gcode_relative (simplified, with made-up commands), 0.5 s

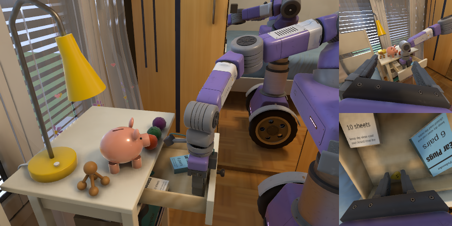R 436 194 12, 0 0 -100, -2 -100 0, 30. L 220 371 285, 89 -45 -7, -45 -83 -33, 94. Camera 393 712 516, 20 -86 -46, -97 -22 -2

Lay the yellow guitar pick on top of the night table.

T1 G91 G1 X-0.1 Y-0.4 Z22.0 A0.0 B0.0 C0.0 S27.2
